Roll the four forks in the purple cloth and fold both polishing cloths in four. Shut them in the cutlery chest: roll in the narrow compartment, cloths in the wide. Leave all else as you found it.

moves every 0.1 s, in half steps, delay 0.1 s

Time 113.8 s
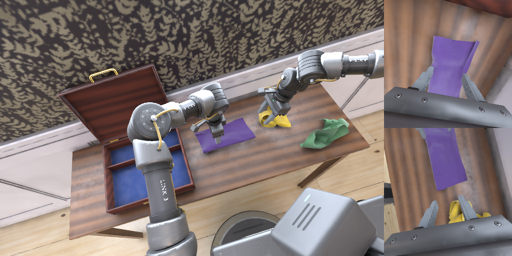C559 R549698370459591490475499597050e633617352 L498708360500600501474499597068e456613321

R533506463490498531500 L547510489
R529512463491498533500 L542518496
R524518465492500531500 L536528499
R517518468494500526500 L527534500
R509514477496500518500 L513534500
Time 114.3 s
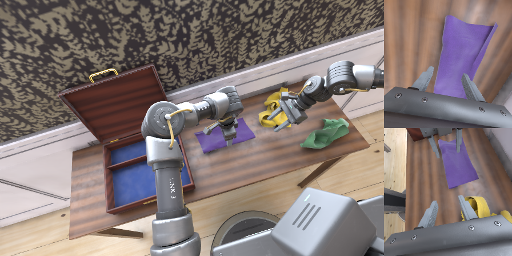C559 R556701361437576484475500597050e653629344 L508713358500600501474500597068e464617323

R502508486497500512500 L504528500
R501506489497500507500 L498526499
R503504490497500505500 L498524499
R503504493 L500522500
R501502494499500502500 L500516500
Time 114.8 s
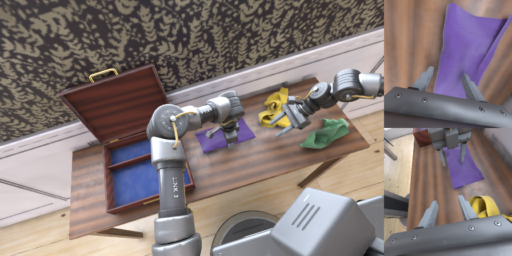C559 R557702359432571482475500597050e657633341 L509719358500600501475499597068e464622325

L500508500
hold
R500500500
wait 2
L500500500500500500496
hold
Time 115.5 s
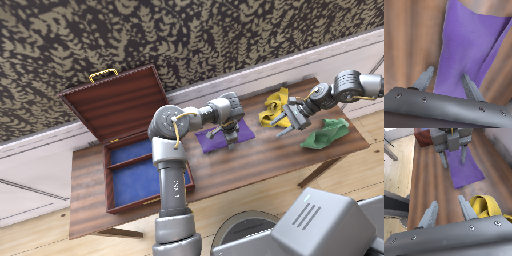C559 R557703358432571482475500597050e657633341 L509721358500600501474499597068e465623325

hold
L498500499500500500496
hold
hold
L501500498500500500496
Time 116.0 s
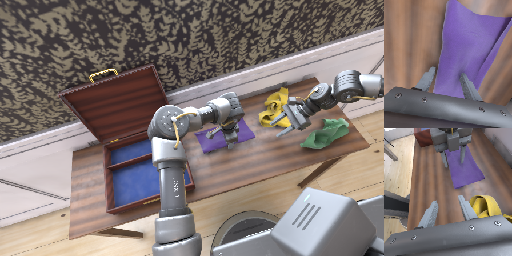C559 R557703358432571482475500597050e657633341 L508721358500600501475499597060e464623325

hold
L501500498500500500495
hold
L500500500500500500496
hold
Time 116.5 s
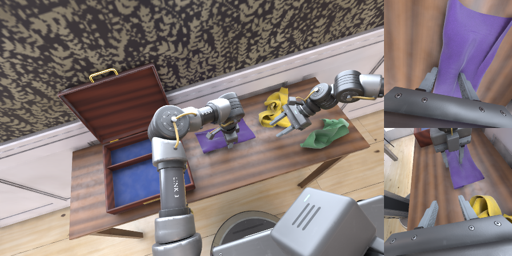C559 R557703358432571482475500597050e657633341 L509721358500600501474499597047e464623325

L500500500500500500496
hold
L500500500500500500497
hold
L500498500500500500496
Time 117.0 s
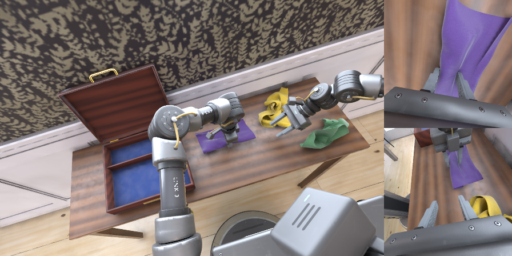C559 R557703358432571482475500597050e657633341 L509721358500600501474499597040e465623325

hold
L498500499500500500497
hold
hold
hold
L500500500500500500496
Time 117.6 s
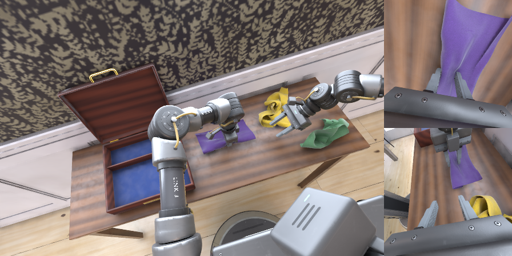C559 R557703358432571482475500597050e657633341 L508721358500600501474499597033e464623325

hold
L501500498500500500496
hold
hold
hold
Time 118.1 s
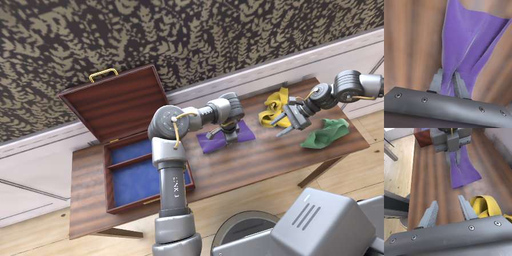C559 R557703358432571482475500597050e657633341 L509721358500600501474499597025e464623325

L500498500500500500496
hold
L500500500500500500496
hold
L500500500500500500497
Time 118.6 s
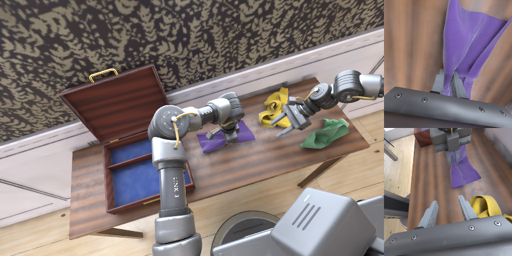C559 R557703358432571482475500597050e657633341 L509721358500600501474499597017e465623325

L500500500
L500500500500500500496
hold
L501500498500500500497
hold
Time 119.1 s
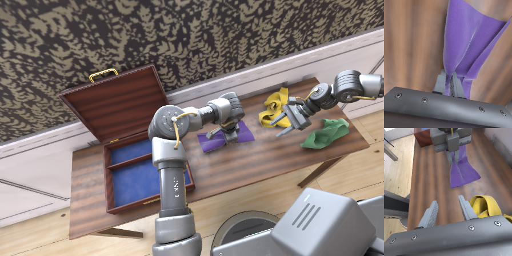C559 R557703358432571482475500597050e657633341 L509721358500600501474499597010e465623325

hold
hold
L498500499500500500497
hold
hold
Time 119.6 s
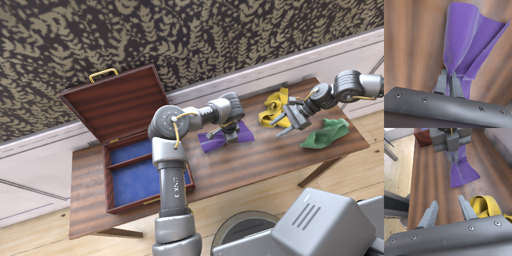C559 R557703358432571482475500597050e657633341 L509721358500600501474499597009e464623325

L500502500
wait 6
L501492498
L499484497
L500476496
L500472496e498474495
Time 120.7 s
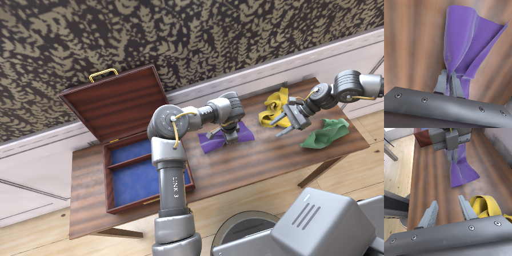C559 R557703358432571482475500597050e657633341 L509718357500600501474499597009e464621324

L503468495
L502466492
L503464490
L503464484502500501500
L504462478506500501500
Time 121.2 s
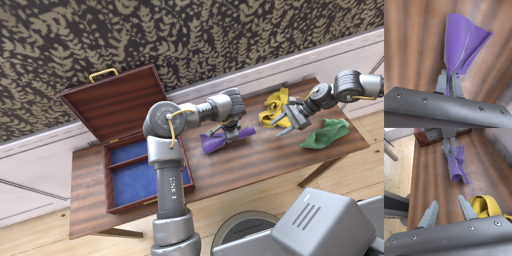C559 R557703358432571482475500597050e657633341 L509710355500600501474499597008e463615323

L507458472508500502500
L508456469510500503500
L509456467510500503500
L507460466510500503500
L507464468507500503500
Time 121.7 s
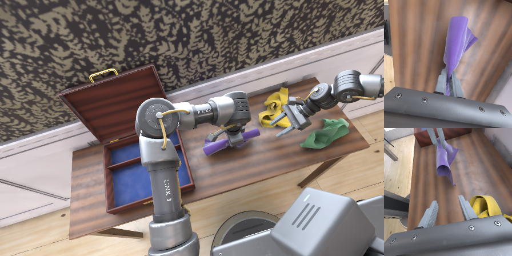C559 R557703358432571482475500597050e657633341 L511700347498600510475490596008e461606320

L507468472507500503500e506466487
Re500494500 L506474478505500503500e505470489
L503484488
hold
L500500500500500500500
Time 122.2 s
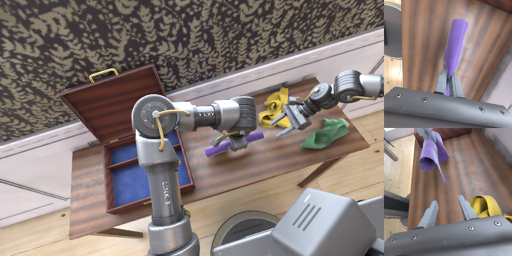C559 R557703358432571482475500597050e657633341 L513694343496599514475486596008e462601318

L500500500
hold
hold
hold
hold
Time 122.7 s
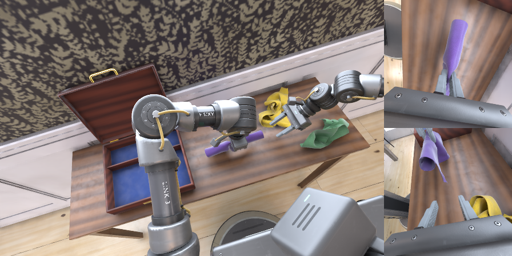C559 R557703358432571482475500597050e657633341 L513694343496599514475486596008e462601318

hold
hold
hold
hold
hold
